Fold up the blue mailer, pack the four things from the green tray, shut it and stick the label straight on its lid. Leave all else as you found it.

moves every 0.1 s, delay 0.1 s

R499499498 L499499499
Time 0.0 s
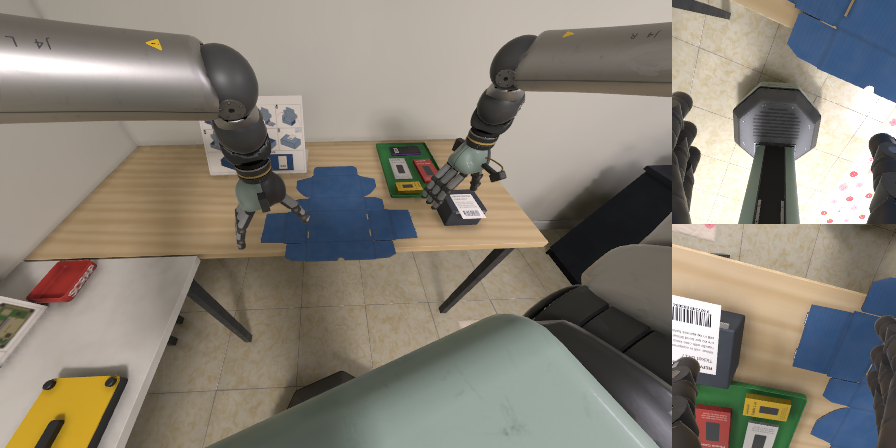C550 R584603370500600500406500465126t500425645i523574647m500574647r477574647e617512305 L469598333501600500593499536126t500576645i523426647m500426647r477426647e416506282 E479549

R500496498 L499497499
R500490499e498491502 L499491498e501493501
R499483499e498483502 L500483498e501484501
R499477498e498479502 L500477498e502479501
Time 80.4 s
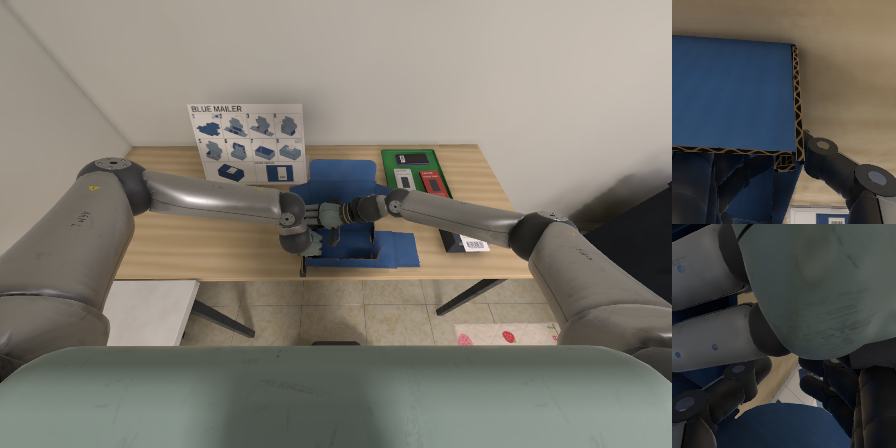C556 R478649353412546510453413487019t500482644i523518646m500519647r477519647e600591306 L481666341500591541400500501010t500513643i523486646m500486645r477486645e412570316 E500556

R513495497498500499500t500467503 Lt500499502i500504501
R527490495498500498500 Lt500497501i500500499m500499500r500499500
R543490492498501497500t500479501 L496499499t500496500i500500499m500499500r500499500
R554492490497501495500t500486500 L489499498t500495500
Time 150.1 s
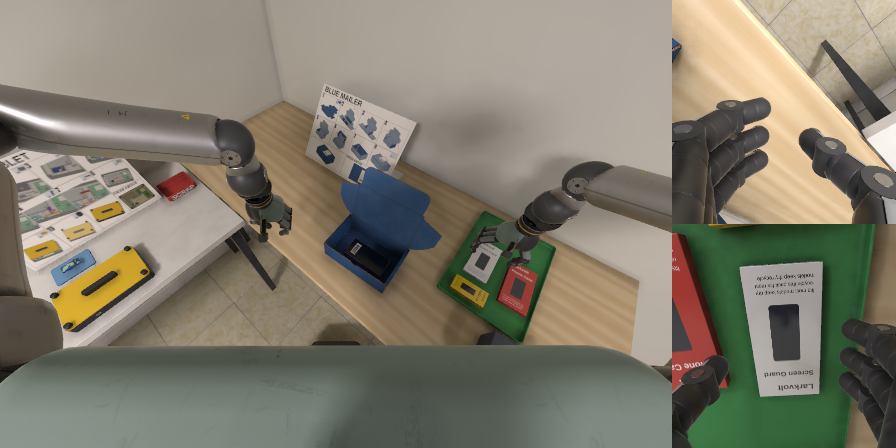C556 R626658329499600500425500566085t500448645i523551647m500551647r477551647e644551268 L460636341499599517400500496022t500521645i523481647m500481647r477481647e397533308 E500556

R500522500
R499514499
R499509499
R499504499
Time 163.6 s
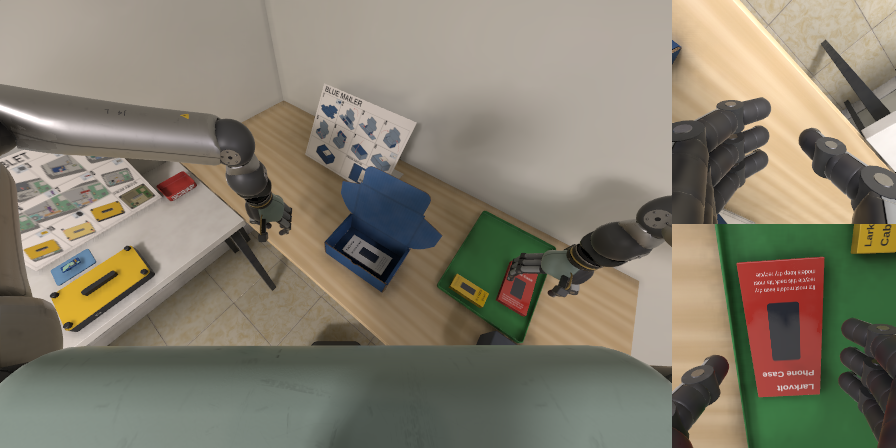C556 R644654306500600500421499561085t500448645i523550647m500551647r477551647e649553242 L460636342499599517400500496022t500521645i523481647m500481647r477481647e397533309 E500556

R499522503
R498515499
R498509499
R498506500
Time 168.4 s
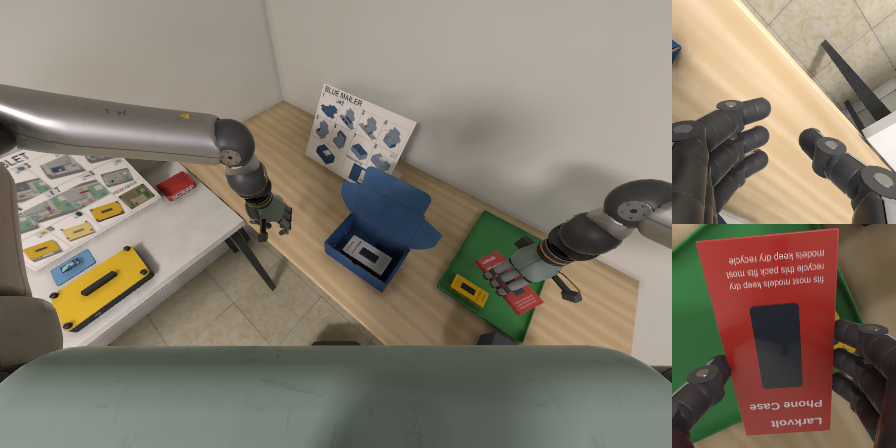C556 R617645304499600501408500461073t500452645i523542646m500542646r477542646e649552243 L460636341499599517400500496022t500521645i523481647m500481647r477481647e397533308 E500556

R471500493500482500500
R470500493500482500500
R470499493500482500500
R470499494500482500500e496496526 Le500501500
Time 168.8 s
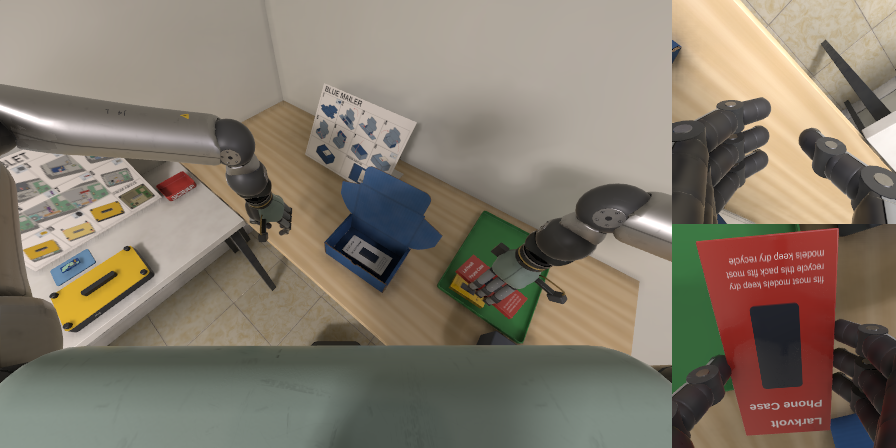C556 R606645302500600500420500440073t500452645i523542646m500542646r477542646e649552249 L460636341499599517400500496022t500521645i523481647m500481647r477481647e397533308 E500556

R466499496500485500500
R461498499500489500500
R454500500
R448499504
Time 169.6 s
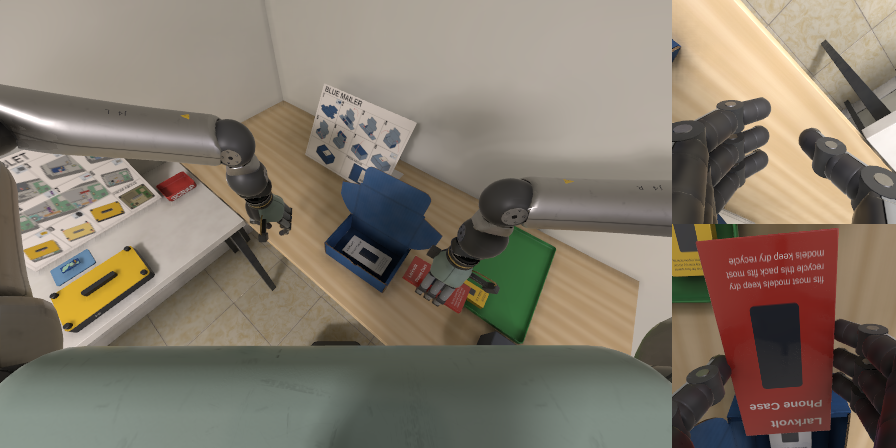C556 R567645304500600500439500421073t500452645i523542646m500542646r477542646e632547290 L460636341499599517400500496022t500521645i523481647m500481647r477481647e398533308 E500556

R457498530
R459499531
R460500532
R461501533501499500500
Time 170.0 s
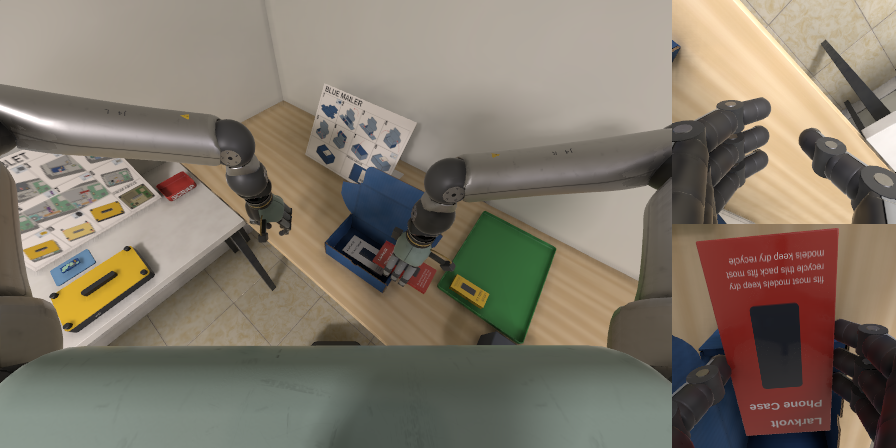C556 R548645317500600499439500421073t500452645i523542646m500542646r477542646e614545308 L460636341499599517400500496022t500521645i523481647m500481647r477481647e398533308 E500556

R462506534
R466513533e462506519
R480524521
R492534509
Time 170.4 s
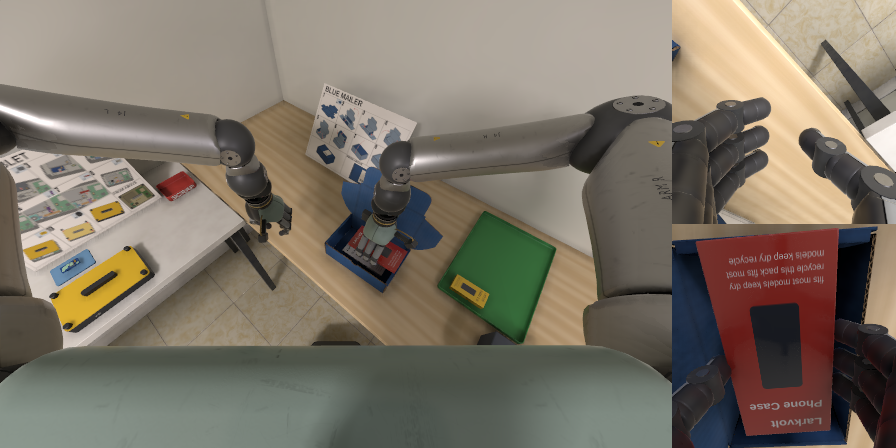C556 R532648332500600500439500420073t500452645i523542646m500542646r477542646e596547318 L460636341499599517400500496022t500521645i523481647m500481647r477481647e398533308 E500556

R499533501
R501527498
R500519498
R500512499e500513499
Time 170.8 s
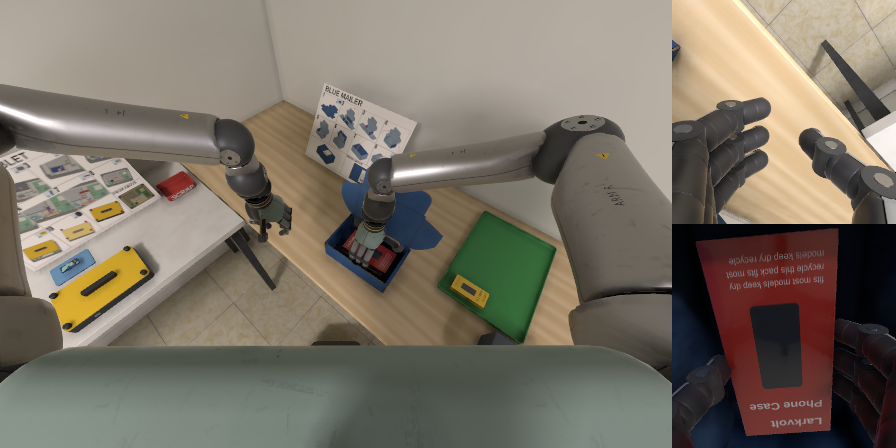C556 R529662334500600500439500421073t500452645i523542646m500542646r477542646e591555320 L460636341499599517400500496022t500521645i523481647m500481647r477481647e398533308 E500556

R500505499
R501501499
hold
hold
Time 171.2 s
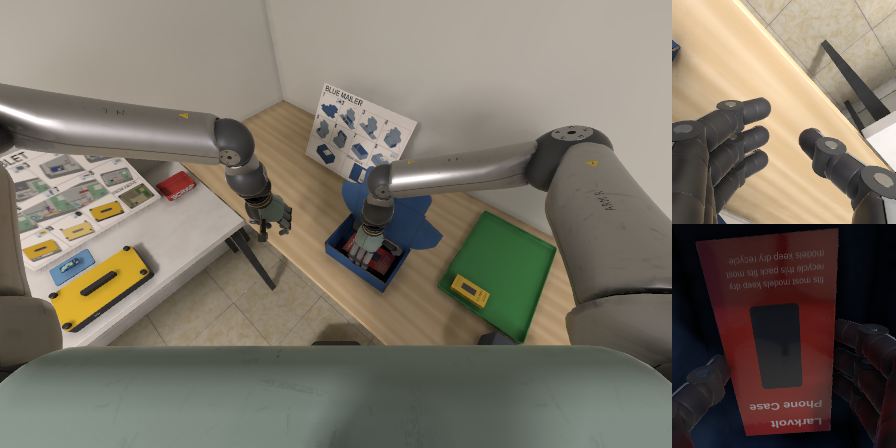C556 R529665334500600500439500420073t500452645i523542646m500542646r477542646e592558319 L460635341499599517400500496022t500521645i523481647m500481647r477481647e398533308 E500556

Rt500510500i500495500m500495500r500495500
Rt500503500i500498500m500498500r500498500
Rt500499500i500501500m500501500r500501500
hold
Ri500501500m500501500r500501500
Rt500499500i500501500m500501500r500501500
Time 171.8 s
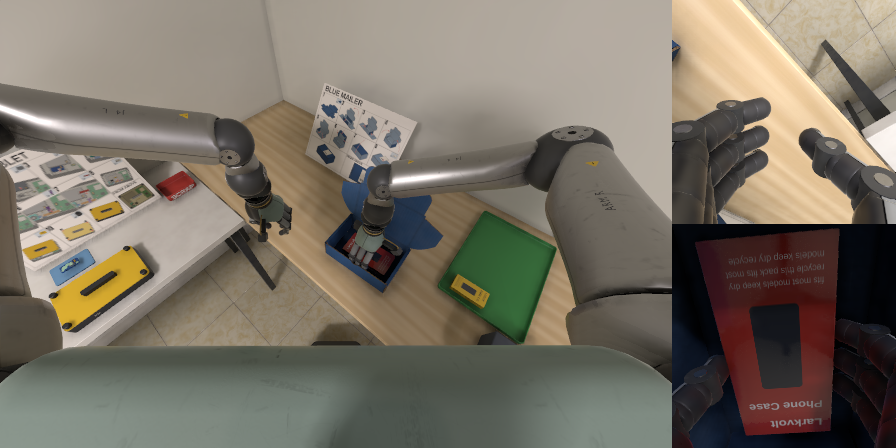C556 R529665335500600500439500421076t500450645i523543646m500544646r477544646e592558319 L460635341499599517400500496022t500521645i523481647m500481647r477481647e398533308 E500556

Rt500497500i500503500m500503500r500503500
Rt500495500i500504500m500504500r500504500
hold
Rt500496500
hold
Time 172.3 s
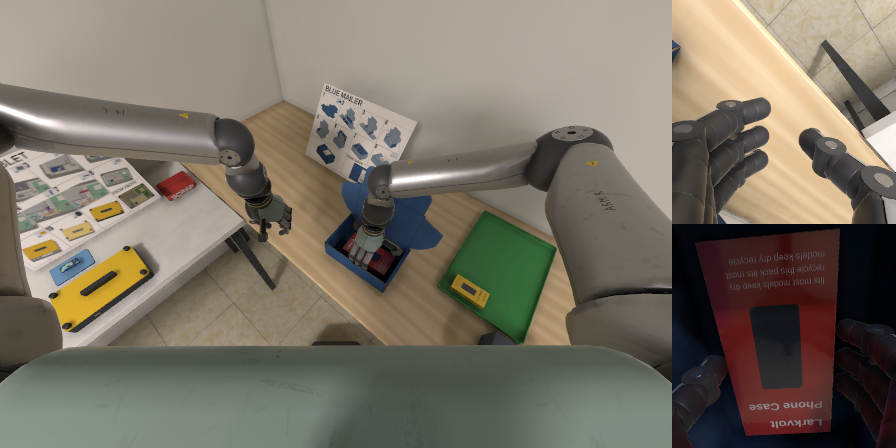C556 R529665334500600500439500420083t500446645i523547646m500547646r477547646e592558319 L460635341499599517400500496022t500521645i523481647m500481647r477481647e398533308 E500556

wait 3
R500497499t500500499
R500485499
R501470498t500501500i500502500m500502500r500502500
R502459497t500503500
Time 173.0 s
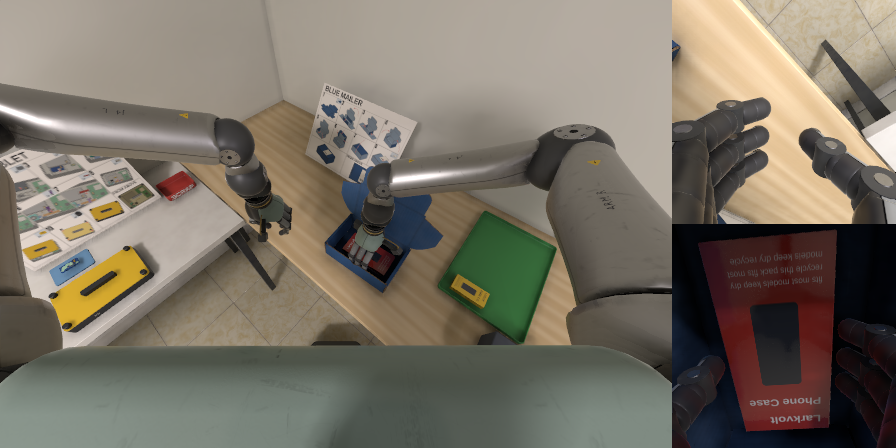C556 R529662334500600500439500421085t500445644i523548646m500548646r477548646e592557319 L460635341499599517400500496022t500521645i523481647m500481647r477481647e398533308 E500556

R505456494e508467497 Le501500501
R518468481t500503500e518466492
R531481468
R539491462
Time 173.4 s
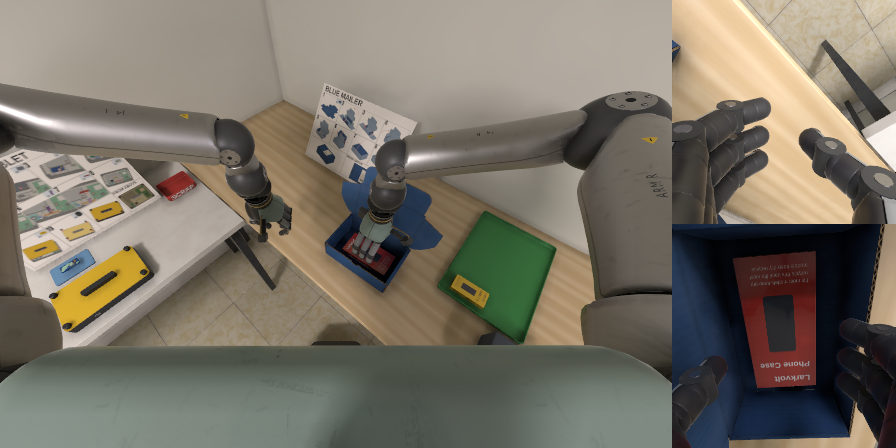C556 R531647333499600501439500420084t500447644i523549646m500549646r477549646e598544317 L460636341499599517400500496022t500521645i523481647m500481647r477481647e398533308 E500556

R541497463
R543500464
R543501466
R543501468
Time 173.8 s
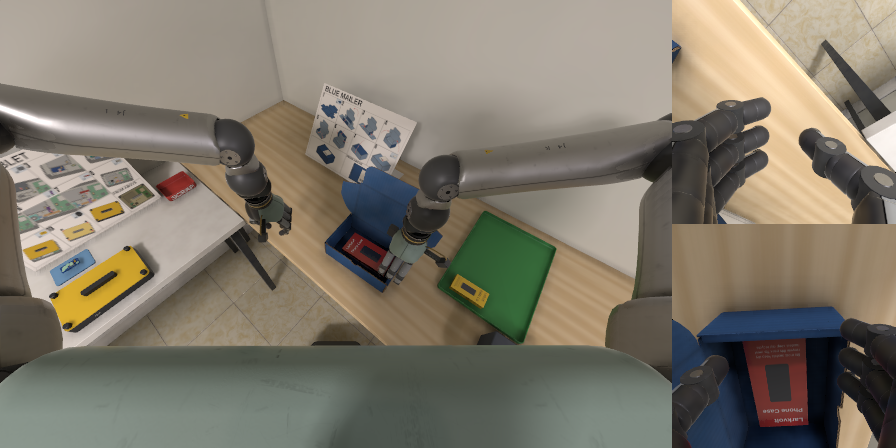C556 R550644315500600501439500420083t500448644i523549646m500549646r477549646e616543306 L460636341499599517400500496022t500521645i523481647m500481647r477481647e397533308 E500556

R544501471e540501457
R547501479499501500500
R550502487
R552502492500501499500
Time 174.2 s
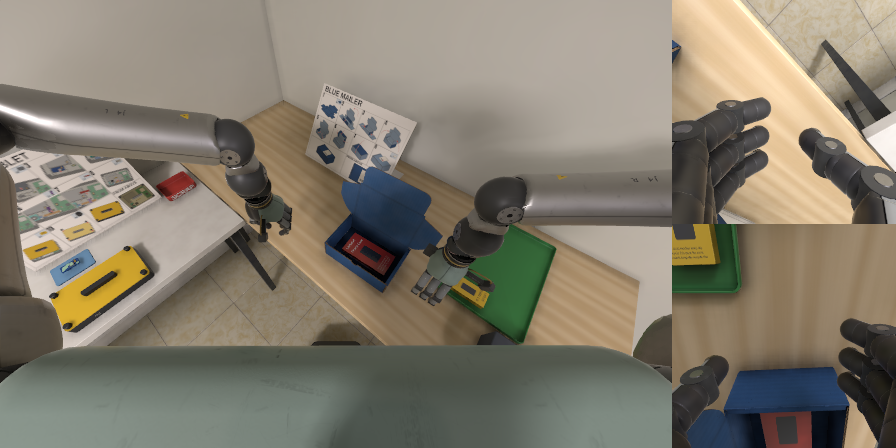C556 R570645304499600500439500421083t500448644i523549646m500549646r477549646e635545286 L460636341499599517400500496022t500521645i523481647m500481647r477481647e398533308 E500556

R553502495500502499500
R553502496
R553501496
R553501496500501499500
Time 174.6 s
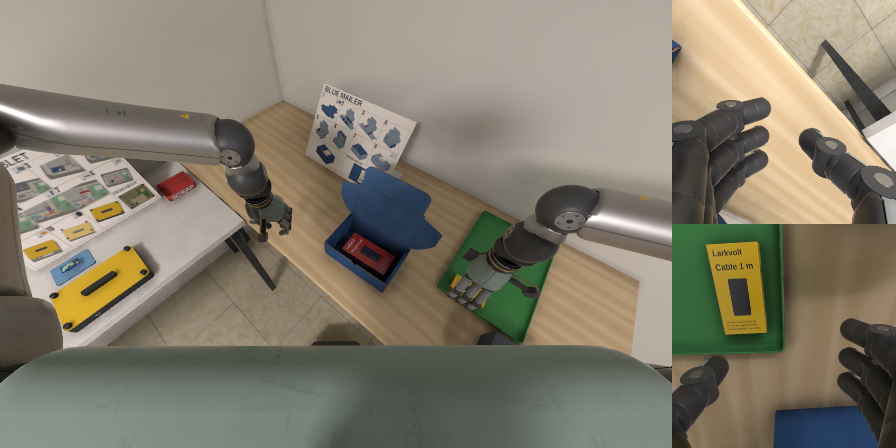C556 R591646301499600500437500422083t500448644i523549646m500549646r477549646e647549259 L460636341499599517400500496022t500521645i523481647m500481647r477481647e397533308 E500556

R549501496
R531501497500501499500
hold
R499499500
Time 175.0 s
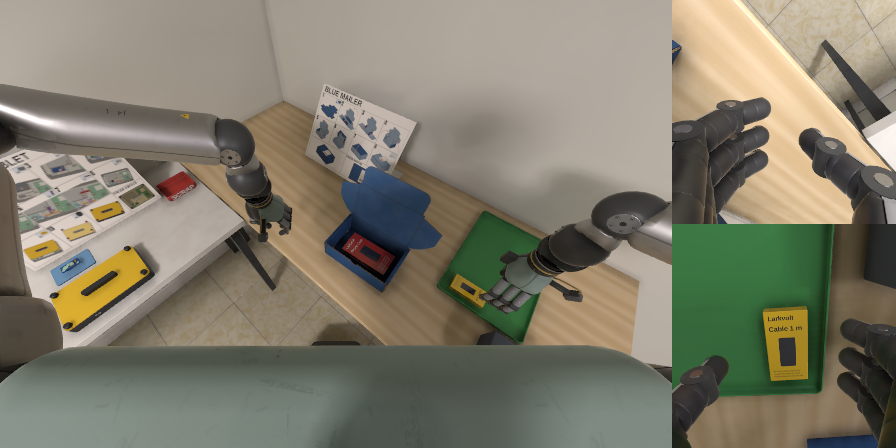C556 R613647300499600500436499423083t500448644i523549646m500549646r477549646e649553242 L460636342499599517400500496022t500521645i523481647m500481647r477481647e397533309 E500556

hold
R497502500t500502500i500498500m500498500r500498500
R490515505t500506500i500494500m500494500r500495500
R483529511t500509500
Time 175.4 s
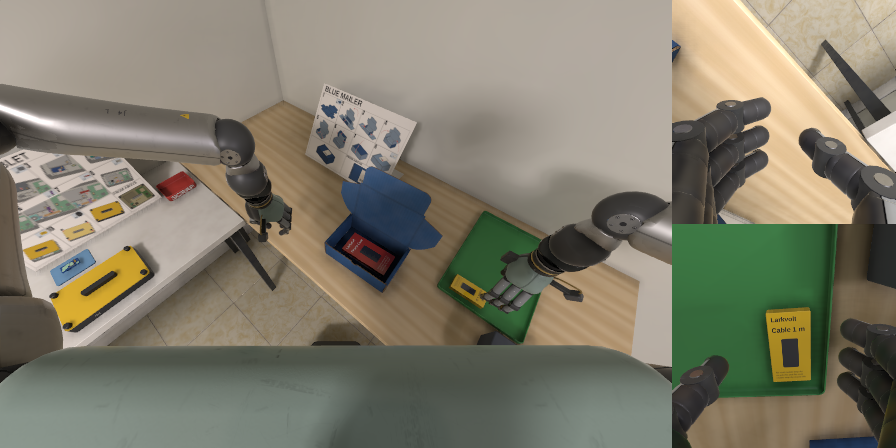C556 R613648300500600500436500423083t500448644i523549646m500549646r477549646e650553242 L460636341499599517400500496022t500521645i523481647m500481647r477481647e397533308 E500556

R483534512500500501500t500510500i500494500m500494500r500495500
R486532509t500502500i500495500m500495500r500495500
R492526504t500500501i500495500m500495500r500495500
R497519500t500502500r500496500
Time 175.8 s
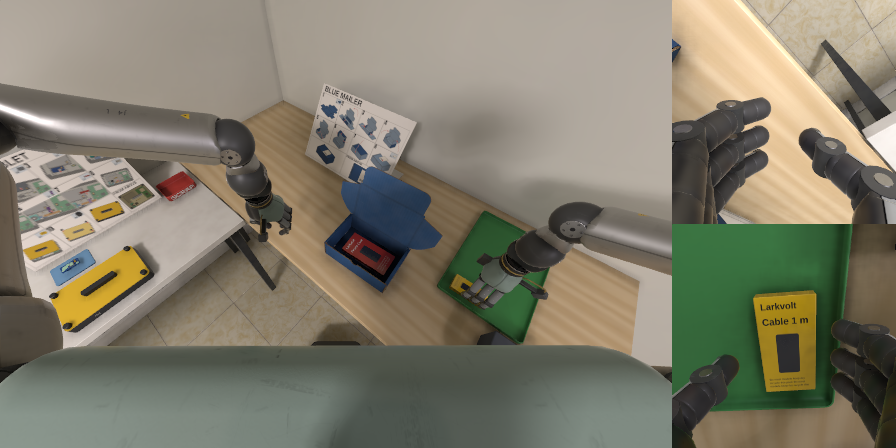C556 R607662305499600499436499423068t500457644i523542646m500542646r477543646e648553256 L460636341499599517400500496022t500521645i523481647m500481647r477481647e397533308 E500556

R499513498500500500500i500499500m500499500r500499500
R500507500t500507500i500498500m500498500r500498500
R500505501t500502500i500499500m500499500
R500505501t500503500i500498500m500498500r500498500
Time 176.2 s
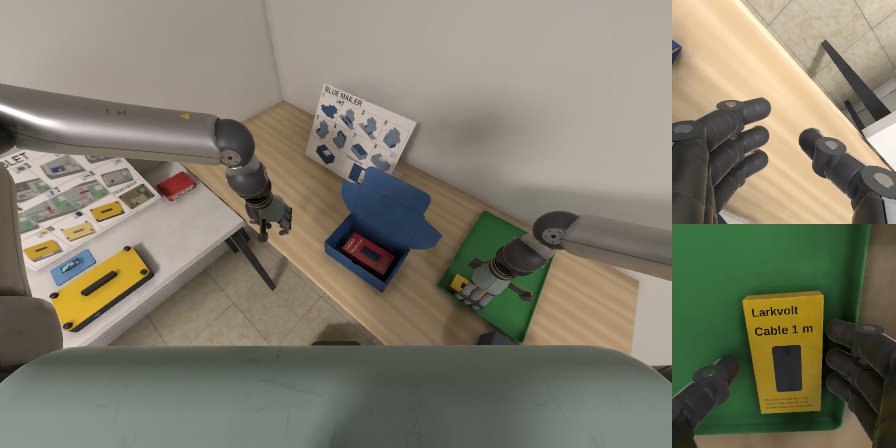C556 R606668305499600499436499423065t500457645i523539646m500540646r477540646e646554261 L460636341499599517400500496022t500521645i523481647m500481647r477481647e397533308 E500556

Rt500499500i500500501m500500501r500499500
hold
hold
hold
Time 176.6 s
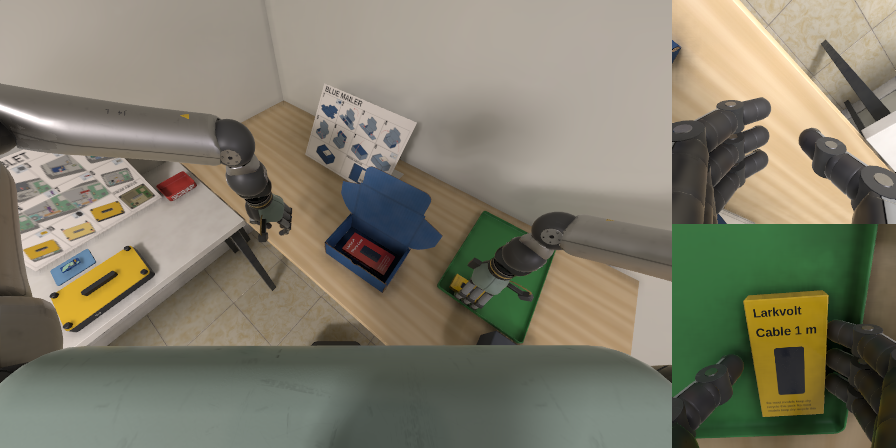C556 R607669306499600499436499423061t500460645i523539647m500539647r477539646e647554261 L460636341499599517400500496022t500521645i523481647m500481647r477481647e398533309 E500556

Rt500504500i500496500m500496500r500497500
Rt500505500i500495500m500495500r500495500
hold
Rt500505500i500495500m500495500r500495500
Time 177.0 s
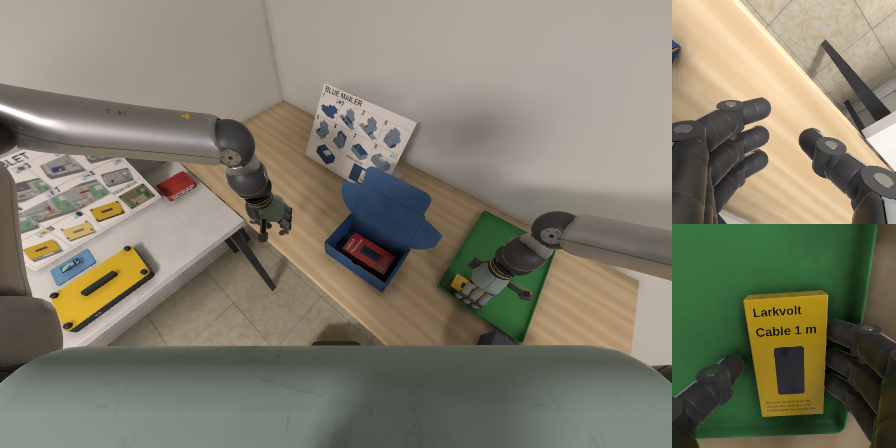C556 R607669306499600499436498423061t500460645i523539647m500539647r477538646e647554261 L460636341499599517400500496022t500521645i523481647m500481647r477481647e398533309 E500556

Rt500505500i500495500m500495500r500495500
Rt500505500i500495500m500495500r500495500
Rt500505500i500495500m500495500r500495500
Rt500505500i500495500m500495500r500499500
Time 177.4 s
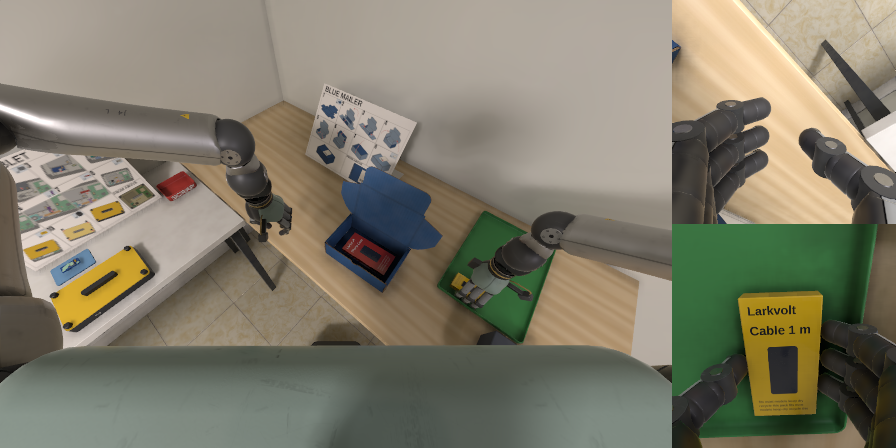C556 R607669306499600499436499423053t500464645i523535647m500535647r477532646e647554262 L460636341499599517400500496022t500521645i523481647m500481647r477481647e398533309 E500556

Rt500499500i500495500m500495500r500501500
Rt500499500i500499500m500495500
Rm500495500
Rt500502500i500499500m500499500r500499500
Rt500507499i500497499m500498499r500497499
Rt500511498i500495499m500495499r500495499
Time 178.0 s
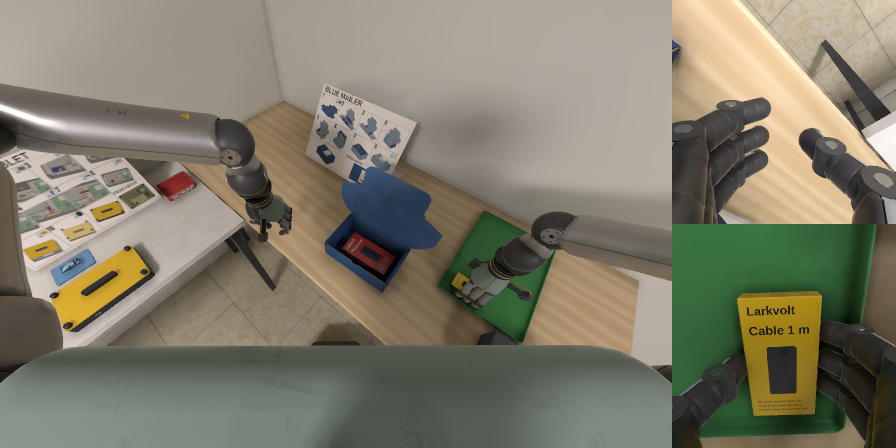C556 R607669306499600499436499423050t500464645i523533647m500532647r477531646e647554261 L460636342499599517400500496022t500521645i523481647m500481647r477481647e398533309 E500556

Rt500512498i500494499m500494499r500494499
Ri500494499
Ri500493499m500494499
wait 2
R500495499
R500486499
R499471500
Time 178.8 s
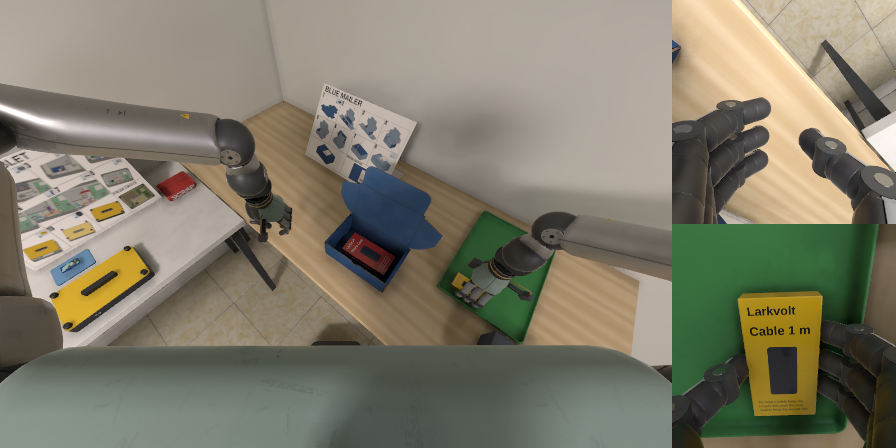C556 R607669306499600499436499423047t500466645i523532646m500531646r477530646e647554261 L460636341499599517400500496022t500521645i523481647m500481647r477481647e397533308 E500556

R495459498500499500500
R479460497
R463469496500499499500
R452479496500498499500
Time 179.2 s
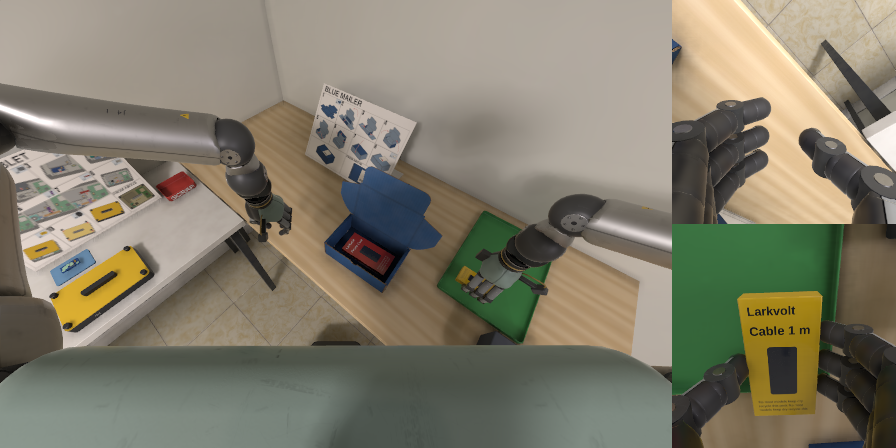C556 R603654306499600500437499423047t500466645i523532646m500531646r477530646e647552257 L460635341499599517400500496022t500521645i523481647m500481647r477481647e397533309 E500556

R447487496
R446491495500499500500e479493553
R446491497e473491556 Le502499501
R446492505e465493559
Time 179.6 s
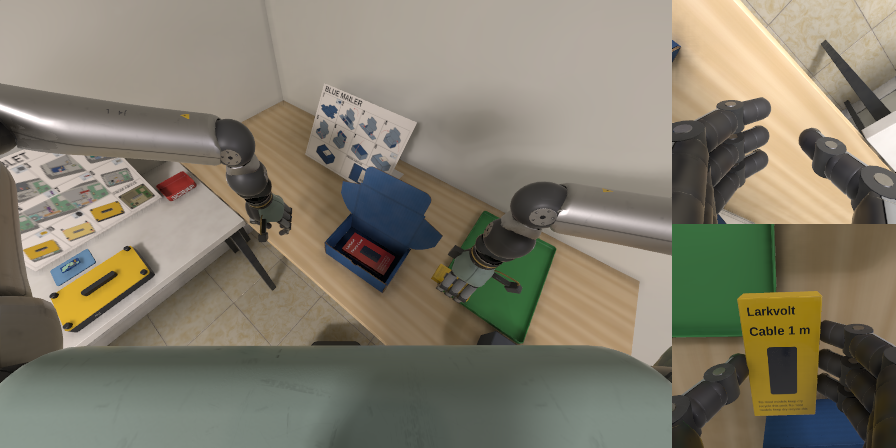C556 R581648304500600500438500421047t500466645i523532646m500531646r477530646e641550275 L460636341499599517400500496022t500521645i523481647m500481647r477481647e398533308 E500556

R448494513500499500500e459495557
R451495522e455489552
R454496529e454484545
R456498532e456489537
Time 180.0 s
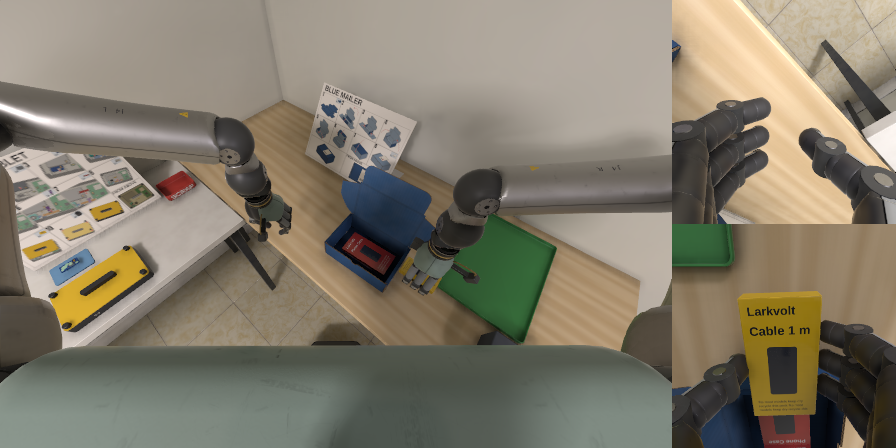C556 R561644308500600500439500420047t500466645i523532646m500531646r477530646e624545300 L460635341499599517400500496022t500521645i523481647m500481647r477481647e398532308 E500556

R456499533e455496532
R458502534
R462507534
R469517529
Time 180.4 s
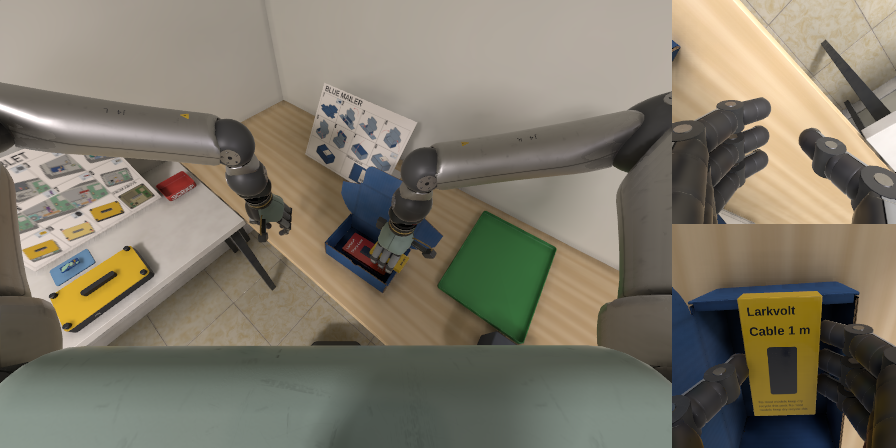C556 R539645324500600500439500421047t500466645i523532646m500531646r477530646e604543314 L460636341499599517400500496022t500521645i523481647m500481647r477481647e398533308 E500556

R479525521
R490529511
R497528503
R501521499
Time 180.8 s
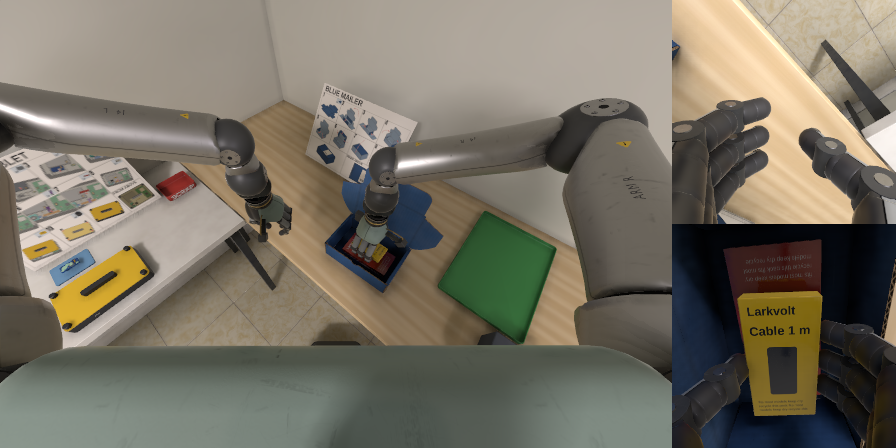C556 R529655334500600499439500421047t500466645i523532646m500531646r477530646e592550320 L460636341499599517400500496022t500521645i523481647m500481647r477481647e398533308 E500556

R502512498
R501505499
R500501499
hold
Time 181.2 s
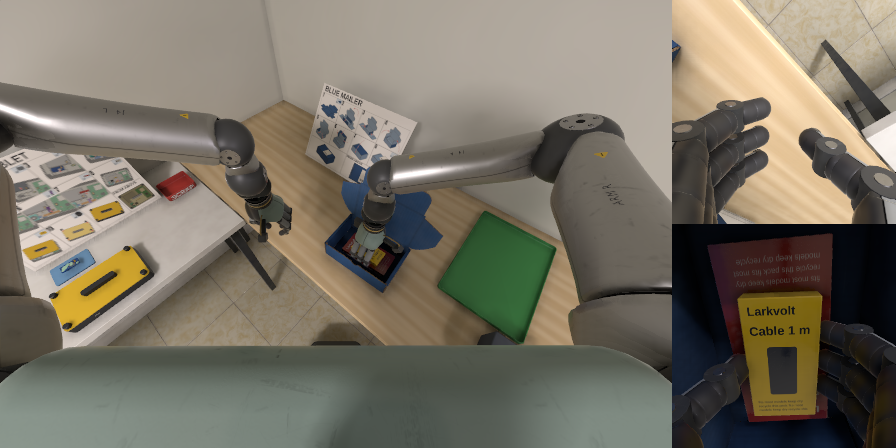C556 R529661334500600500439500421047t500466645i523532646m500531646r477530646e591554320 L460635341499599517400500496022t500521645i523481647m500481647r477481647e398533308 E500556

hold
Rt500506499i500497500m500497500r500497500 L504495502500505501500t500496500i500503500m500504500r500504500
Rt500501500i500500501m500500501r500500501 L508490504500510502500t500494500i500505500m500505500r500505500
Rt500499500i500501500m500501500r500501500 L509488505500512502500m500505500r500505500
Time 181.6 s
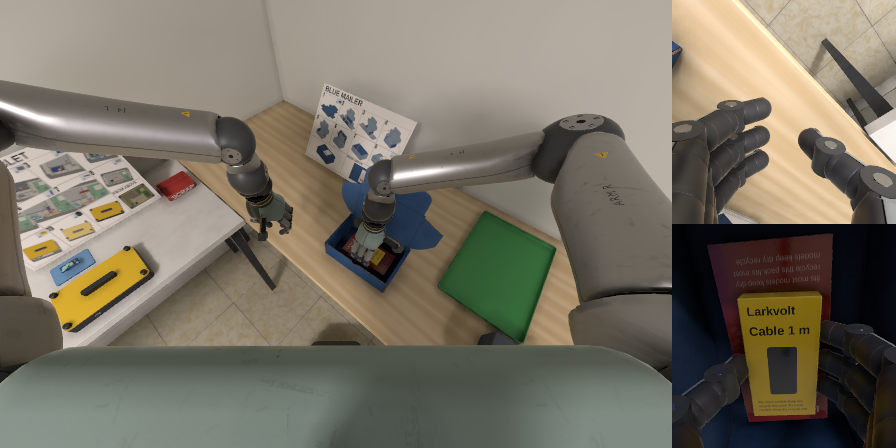C556 R529661335500600500439500421048t500466645i523532646m500531646r477530646e592554320 L461634342499599517400499501019t500519645i523482647m500482647r477483647e399532308 E500556

R501498499 L510488505500513502500t500494500i500505500m500505500r500505500
R500486498t500499500i500501500m500502500r500502500 L510488506500512502500t500494500i500505500m500505500r500505500
R499471498i500502500m500502500r500502500 L509488506500512502500t500495500i500505500m500505500r500505500
R498462495500501500500t500496500i500504500m500504500r500504500 L509488504499512502500t500494500i500505500m500506500r500506500
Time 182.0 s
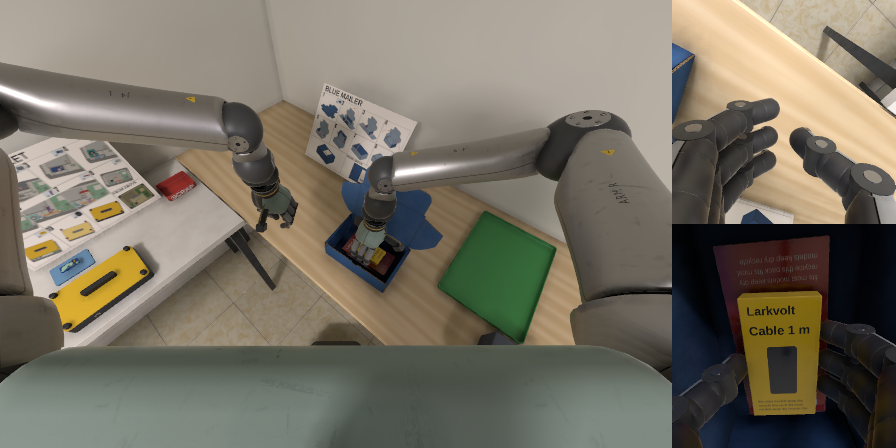C556 R529657334500600500439500421051t500464645i523534646m500533646r477532646e592553319 L465629344499599517402496520007t500513645i523488647m500488647r477489647e402529309 E500556

R496461491500502502500e506476497 L509487505499512502500t500494500i500505500m500506500r500506500
R497473493499506506500t500497500m500504500r500505500 L510488505500512501500i500505500m500505500r500505500
R500486496498511510500 L509489505500512501500t500496498i500502499m500502499r500502499
R501493496498513513500i500501500 L510489505500512502500t500487494i500507497m500508497r500507497
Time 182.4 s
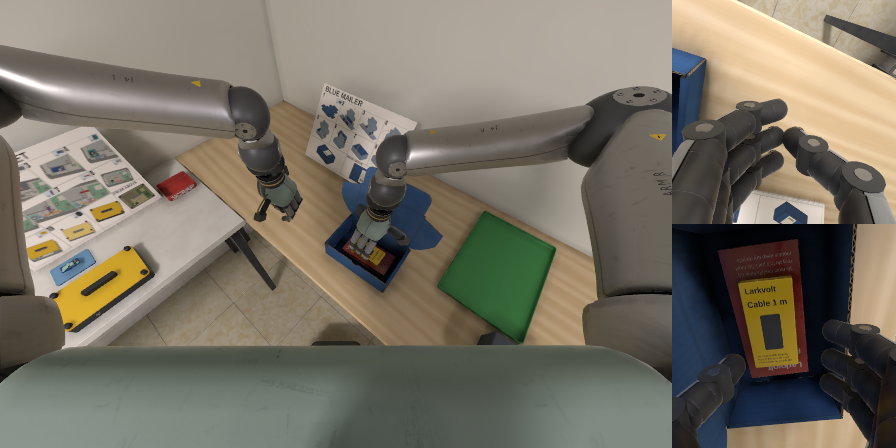C556 R528644332494600500434496425058t500461645i523537646m500537646r477536646e597544318 L469625347500599516407494537000t500508646i523494647m500493648r477495647e406526311 E500556

R501494496498513514500 L510488506500512502500t500492496i500504498m500506497r500504498
R501493496498513513500 L510488505500512502500t500497499i500501500m500504499r500501500
R500493496498513513500 L509488505500512502500
R500493496498513513500 L509488505500513502500
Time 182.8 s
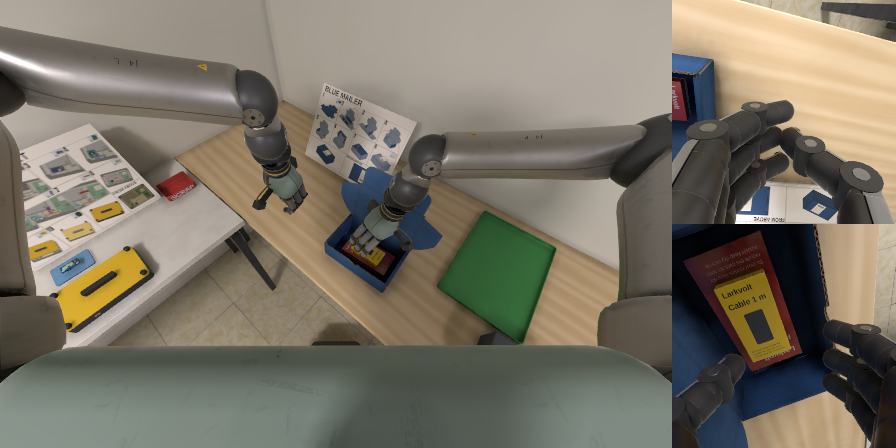C556 R527642331477597500424482438059t500461645i523537646m500538646r477538646e610548310 L473620350500599516415492552000t500505644i523498645m500492647r477498645e409523311 E500556

R501493497498513513500 L508488505500512502500t500498499
R501494497498513513500 L509488505500512502500m500504498
R501494497498513514500 L509488505500512502500
R502494498498513513500 L509489504499512502500e512491501
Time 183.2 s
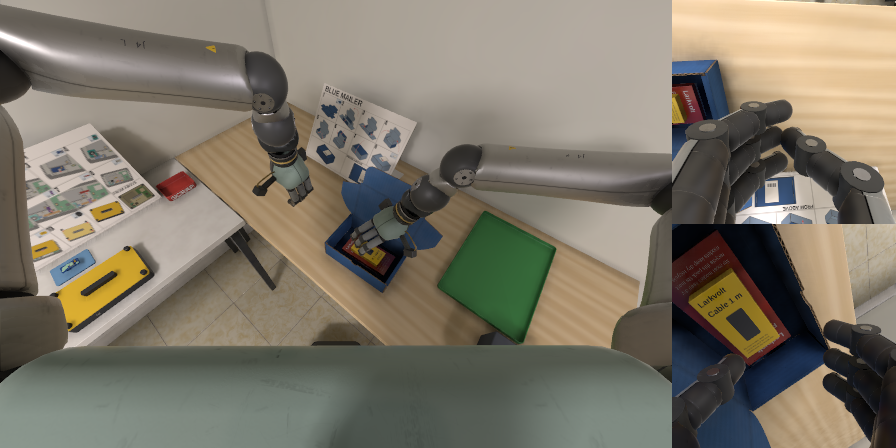C556 R528638330456590504418462457059t500461645i523537646m500538646r477538646e623552300 L477615353500599516428489569000t500506645i523496646m500492648r477497646e413519312 E500556

R502494498498513513500 L509488505500512502500e513489500
R502494499498513514500 L508488505500512502500
R503494499498513514500 L508488505500512502500
R503494499498514513500 L508488506500512501500
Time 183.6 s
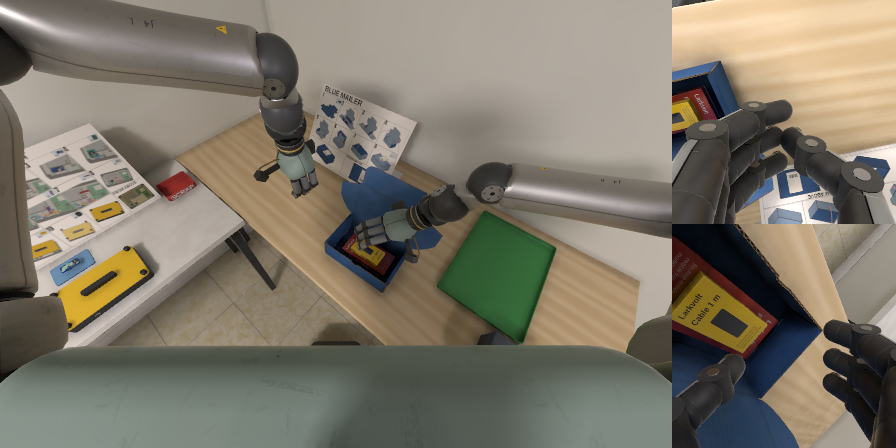C556 R528636330443581511420447472059t500461645i523537646m500538646r477538646e633557289 L481611355500599515441488580000t500506645i523496646m500492647r477497646e418515312 E500556

R503494499498513513500 L509489505499512501500
R503495500498513513500e513503476 L508489505500512502500
R503495501498513513500 L508488505500512502500
R503495500498513513500 L508488505500512502500
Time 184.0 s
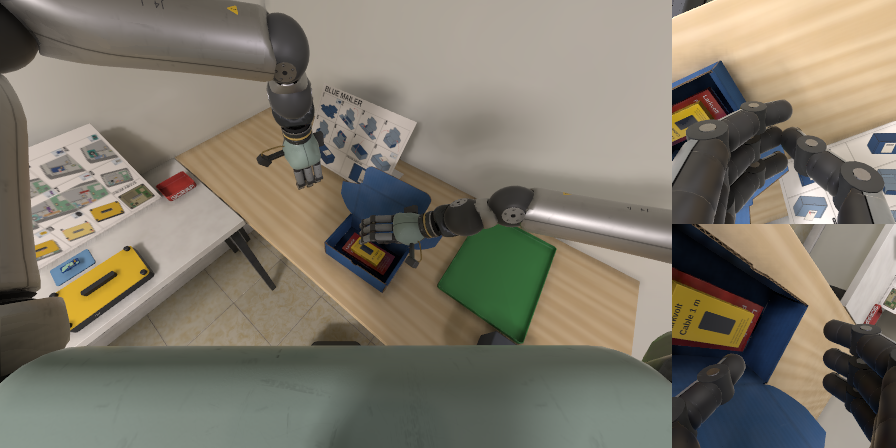C556 R530634331431569521428431490059t500461645i523537646m500538646r477538646e640559277 L485606358500599515457487589000t500506645i523496646m500492647r477497646e423512312 E500556

R503495500498514514500 L508488505500512502500
R504494501499513513500 L508488505500512502500
R504495500498513513500 L508488505500513501500
R503495500498513513500 L508488505500512501500t500498498
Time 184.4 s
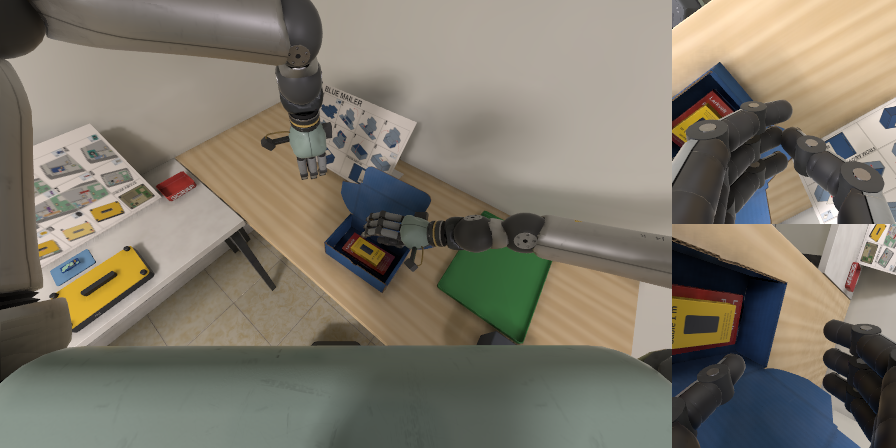C556 R532631332424554536444417507059t500461645i523537646m500538646r477538646e643561267 L489600361500599515477486596000t500506645i523496646m500492647r477497646e428509312 E500556

R502495500498514513500 L508489505499512502500
R502495500498514513500 L508489505500512502500t500498499m500503499
R503495501499513512500 L507489505500511502500t500498499
R502496500500508508500 L504492503500507501500
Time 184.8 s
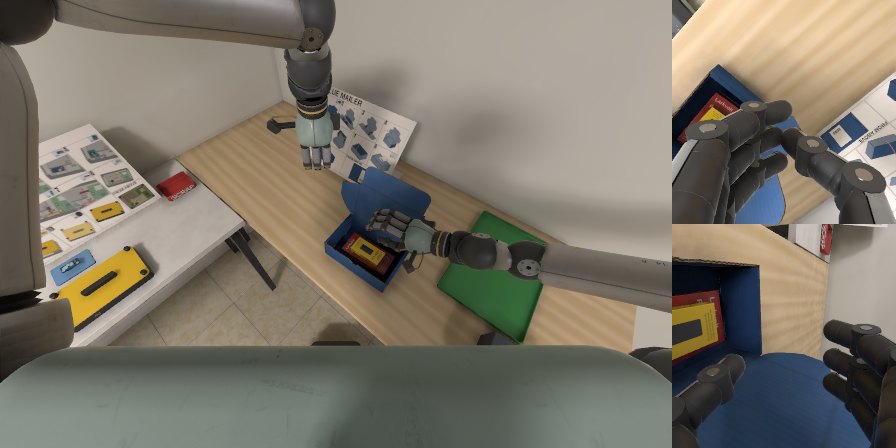C556 R534629333424541550464409520059t500461645i523537646m500538646r477538646e645563261 L493596364500599514495486599000t500507644i523496646m500492647r477497646e433506312 E500556

hold
hold
hold
hold
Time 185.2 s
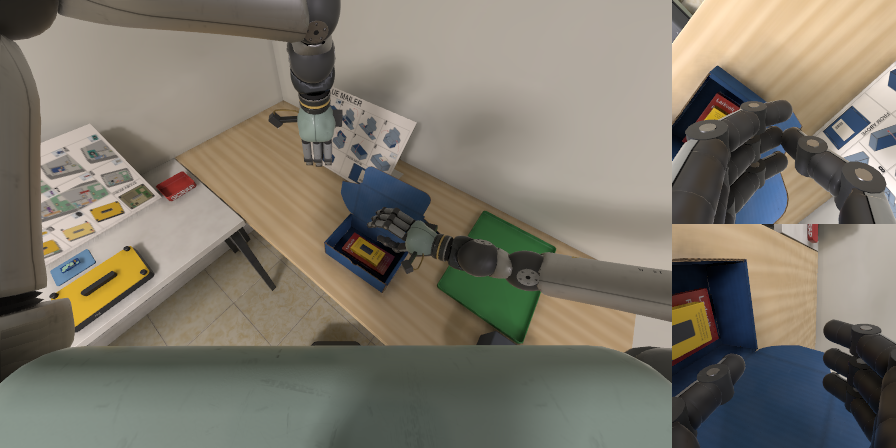C556 R534628333424537553470407521059t500461645i523537646m500538646r477538646e645565260 L494594364500599514500486599000t500507644i523496646m500492647r477497646e435505311 E500556

hold
R499500498 L500499498
hold
hold
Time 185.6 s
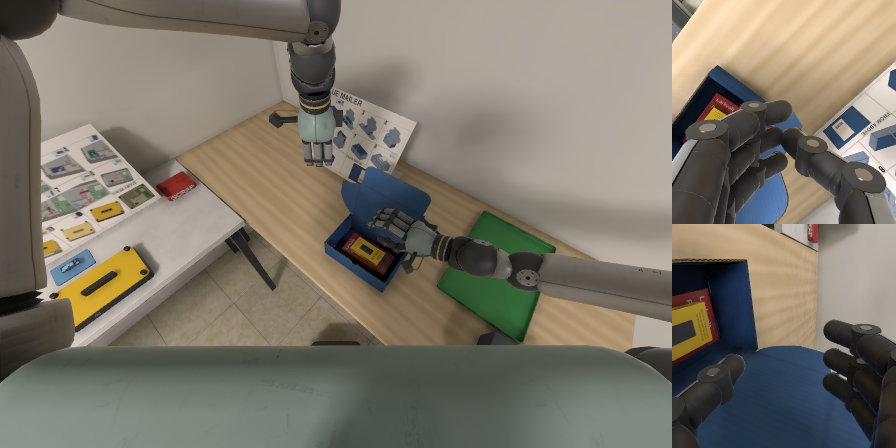C556 R534629333424537553469407521059t500461645i523537646m500538646r477538646e645565260 L494594364500599514500486599000t500507644i523496646m500492647r477497646e435505311 E500556

L499500499
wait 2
B500504493
Lm500504499 B501510482
B502518469
